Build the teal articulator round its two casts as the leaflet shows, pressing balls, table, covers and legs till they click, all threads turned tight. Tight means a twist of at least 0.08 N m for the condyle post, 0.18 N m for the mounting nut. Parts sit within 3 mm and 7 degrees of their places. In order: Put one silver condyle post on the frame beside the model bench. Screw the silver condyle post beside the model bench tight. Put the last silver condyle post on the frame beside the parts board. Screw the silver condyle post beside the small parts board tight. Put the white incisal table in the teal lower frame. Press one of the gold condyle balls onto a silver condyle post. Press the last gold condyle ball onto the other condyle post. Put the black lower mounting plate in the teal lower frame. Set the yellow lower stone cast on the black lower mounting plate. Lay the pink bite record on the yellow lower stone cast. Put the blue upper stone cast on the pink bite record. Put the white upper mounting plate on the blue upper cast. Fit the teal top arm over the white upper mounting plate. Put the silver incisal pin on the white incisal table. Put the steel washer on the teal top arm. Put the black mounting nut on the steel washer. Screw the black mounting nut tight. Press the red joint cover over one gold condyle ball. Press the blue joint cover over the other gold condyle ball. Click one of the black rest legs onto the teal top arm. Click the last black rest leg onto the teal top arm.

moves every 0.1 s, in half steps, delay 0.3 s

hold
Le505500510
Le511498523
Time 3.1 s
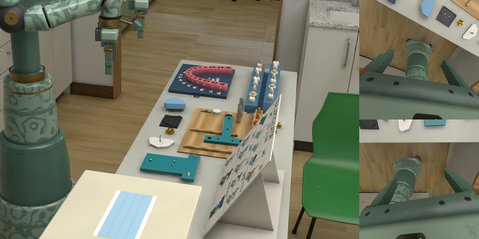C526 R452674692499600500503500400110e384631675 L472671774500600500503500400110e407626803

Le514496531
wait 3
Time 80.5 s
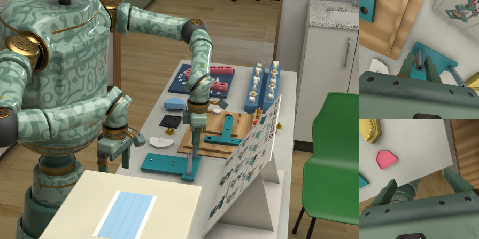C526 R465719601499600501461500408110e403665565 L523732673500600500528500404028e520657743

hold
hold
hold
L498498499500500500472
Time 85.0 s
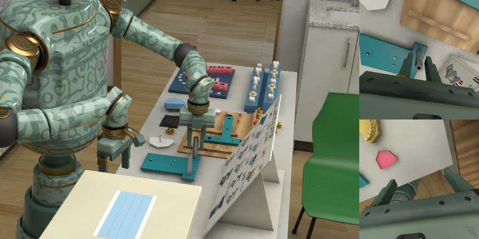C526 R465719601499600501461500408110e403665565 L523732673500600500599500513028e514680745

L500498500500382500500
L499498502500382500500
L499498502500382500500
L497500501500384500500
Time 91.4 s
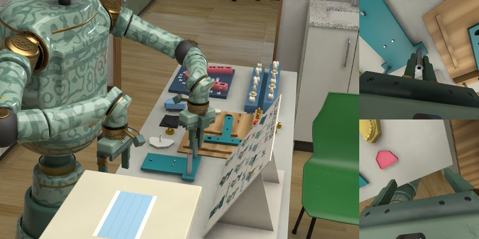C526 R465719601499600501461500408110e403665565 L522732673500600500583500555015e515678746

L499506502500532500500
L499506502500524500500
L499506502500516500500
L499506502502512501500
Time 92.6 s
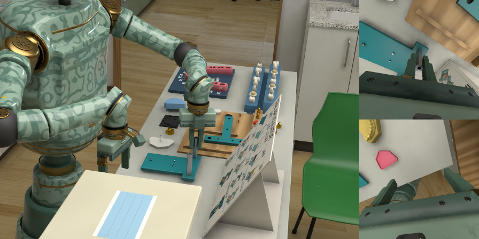C526 R465719601499600501461500408110e403665565 L522733673500600500600500507015e514680745

L500500500500494500500
hold
hold
hold
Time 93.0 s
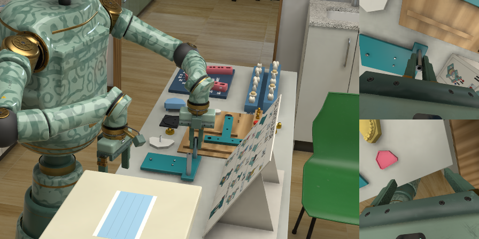C526 R465719601499600501461500408110e403665565 L523733673500600500599500487014e514681745

hold
L497498501
L497496501500498500517
hold
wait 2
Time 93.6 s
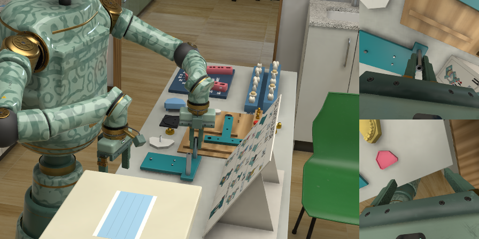C526 R465719601499600501461500408110e403665565 L522732673500600500600500496014e514680746

hold
hold
hold
hold
L500460500
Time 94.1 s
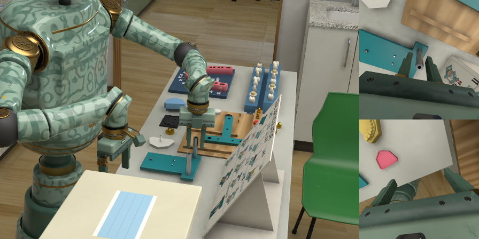C526 R465719601499600501461500408110e403665565 L522732673500600500600500496031e514680745

L501426509500498500517
L511440551500488500500
L523474598500476500500
L530494620500470500500
L528500624502468501500
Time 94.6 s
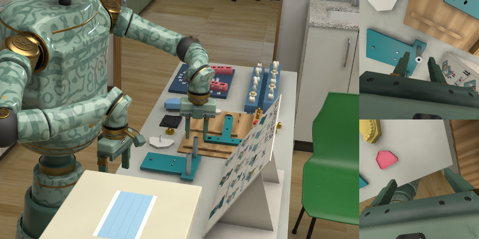C526 R465719601499600501461500408110e403665565 L523722677500600500600500500048e517673750

L528500624502468501500
L528500624501470503500
L530502626499470502500
L530502625500468500500
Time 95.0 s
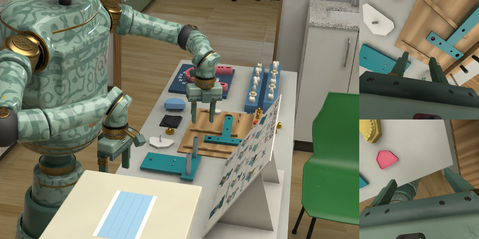C526 R465719601499600501461500408110e403665565 L530721703500600500597500523048e514670775

L529502622502468501500
L528506619502470501500
L528512619502470501500
L529522617502470501500
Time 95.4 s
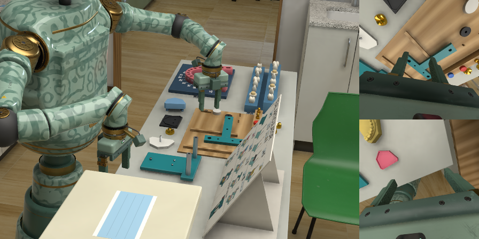C526 R465719601499600501461500408110e403665565 L536721727500600499591501542048e507668792

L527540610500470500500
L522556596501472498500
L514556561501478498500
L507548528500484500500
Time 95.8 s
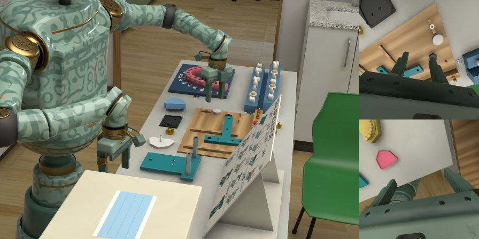C526 R465719601499600501461500408110e403665565 L542725753499600500578501562048e497663807

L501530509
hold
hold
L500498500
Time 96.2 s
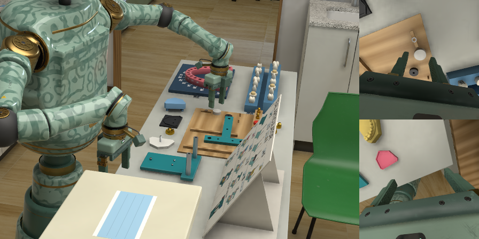C526 R465719601499600501461500408110e403665565 L545737764499600499568501573048e492664811

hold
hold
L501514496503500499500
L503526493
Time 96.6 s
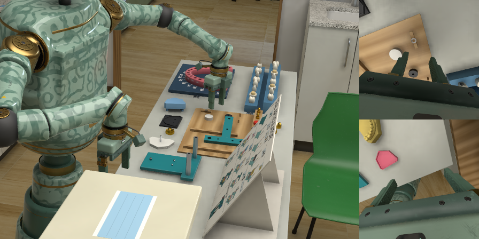C526 R465719601499600501461500408110e403665565 L545737765499600499568501573048e492664811

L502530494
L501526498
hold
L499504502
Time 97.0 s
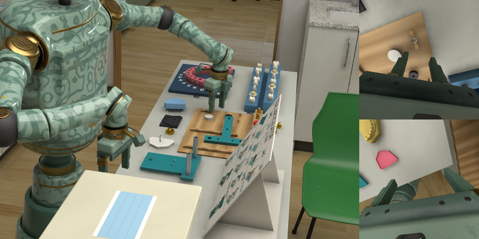C526 R465719601499600501461500408110e403665565 L545742763500600501568500573048e493666809

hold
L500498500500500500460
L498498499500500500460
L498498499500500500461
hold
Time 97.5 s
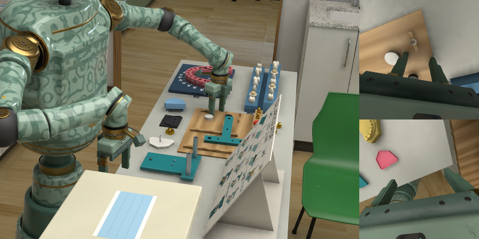C526 R465719601499600501461500408110e403665565 L545744764500600500568500573048e493667809

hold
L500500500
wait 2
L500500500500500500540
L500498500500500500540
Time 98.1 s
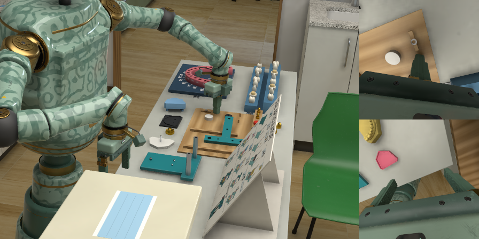C526 R465719601499600501461500408110e403665565 L545744764500600500568500573000e493667809

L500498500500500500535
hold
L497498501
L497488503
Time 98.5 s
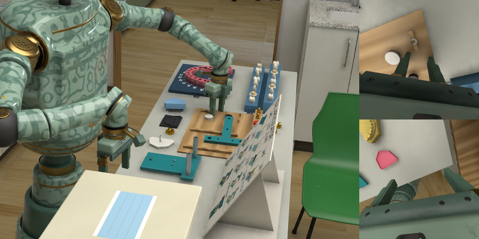C526 R465719601499600501461500408110e403665565 L546744763500600501568500573048e493667809

L496476505
L496468505
L497470503498500499500
L499482502
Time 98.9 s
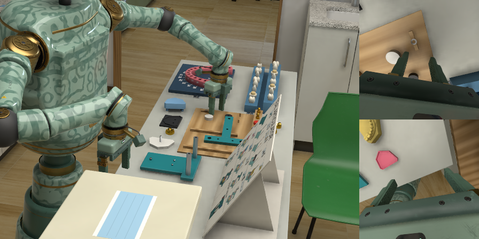C526 R465719601499600501461500408110e403665565 L545741764500600501568500573048e493666810

hold
hold
hold
L493496489500492500500
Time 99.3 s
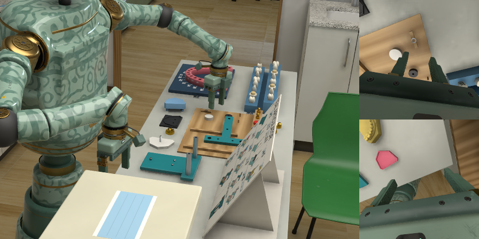C526 R465719601499600501461500408110e403665565 L545737765500600500568500573048e492664811

L486492475500484500500
L476494457502478501500
L469498446502472501500
L473502452500474500500
L482504468500480500500
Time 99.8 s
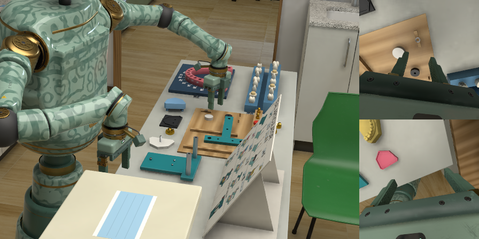C526 R465719601499600501461500408110e403665565 L544737762500600500564500577048e492664811

L491504484
hold
hold
hold
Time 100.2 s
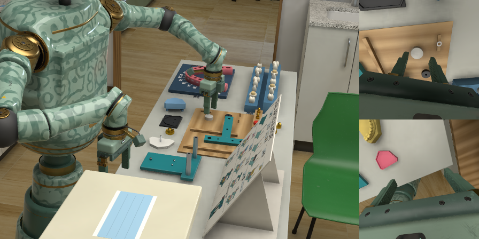C526 R465719601499600501461500408110e403665565 L538737752500600501548499588048e495667808

L497514501
L497530501
L497532501
L499526502
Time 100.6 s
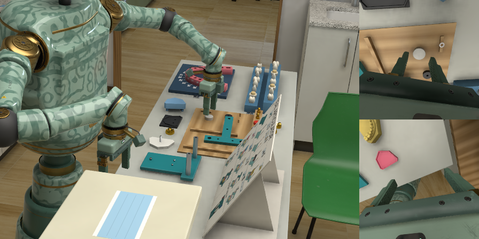C526 R465719601499600501461500408110e403665565 L538737752500600501548500588048e495667808

L500514500
L498504499
hold
hold
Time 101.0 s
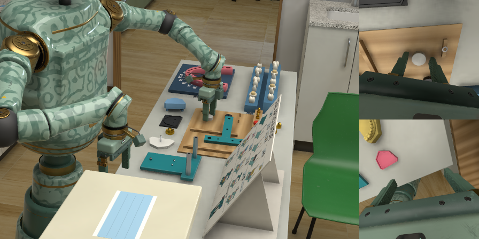C526 R465719601499600501461500408110e403665565 L538744752500600501548500588048e495669807

L500500500500498500460
L500500500500498500460
L500500500500500500460
hold
L497498501500500500460
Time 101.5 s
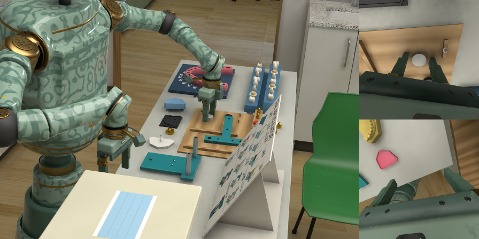C526 R465719601499600501461500408110e403665565 L538744752500600501547500588048e495669807

L497498501500500500490
L500500500500500500490
L500500500500500500490
hold
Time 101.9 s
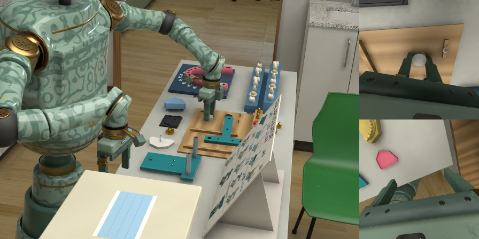C526 R465719601499600501461500408110e403665565 L537744752500600501547500588030e495669807

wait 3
L500492500
L498484495
L483468472
L467456445
L451466415500498500500
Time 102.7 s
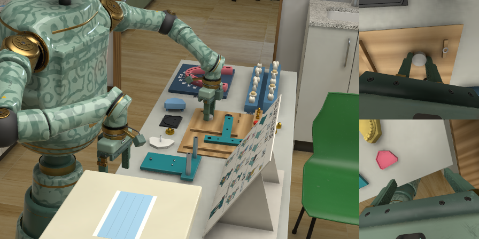C526 R465719601499600501461500408110e403665565 L538743752500600501547500588030e495669807

L439482394e538518450
L434494386499498502500e543524435
L436498386
L434500386500498500500
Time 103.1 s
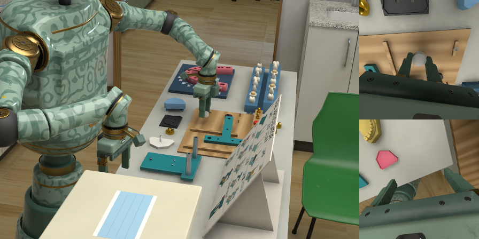C526 R465719601499600500461500408110e403665565 L529736737500600501547499589030e500671800

L432498385498498499500
L432500385497498501500
L434500386499496502500
L433498387
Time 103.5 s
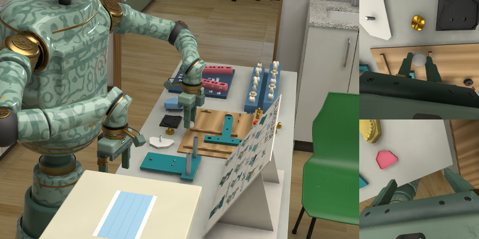C526 R465719601499600500461500408110e403665565 L517736716500600501546499589030e507675787

L433498387498498499500
L433500387498498499500
L438500391
L454506419
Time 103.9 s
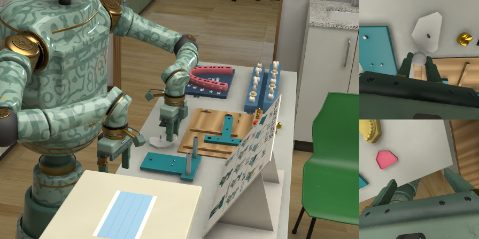C526 R465719601499600500461500408110e403665565 L502736690499600501544499590030e514680762

L470514448
L485510477
Le495512496
L499500502
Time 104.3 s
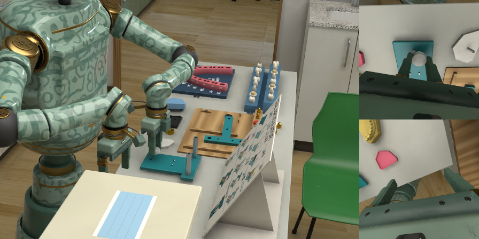C526 R465719601499600501461500408110e403665565 L489736668500600501543499590030e512681737

L499500502500498500500
hold
L500500500
hold
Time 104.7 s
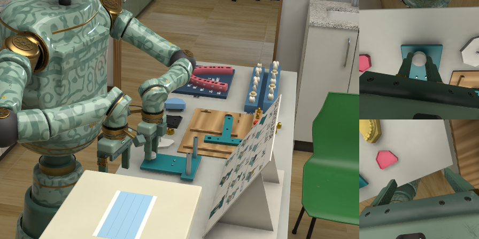C526 R465719601499600501461500408110e403665565 L487738665499600500543500590030e511683734

L500502504
L499504508
L496506509
L497506507
L499508504
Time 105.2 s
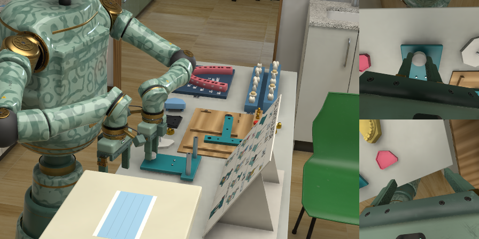C526 R465719601499600501461500408110e403665565 L487738665500600500543500590030e511683734

L499508502
L500508500
L500508500
L500508500
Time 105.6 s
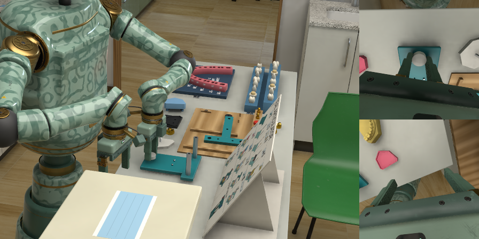C526 R465719601499600501461500408110e403665565 L487740667500600500543500590030e511684736

hold
L499500502
hold
L500500500
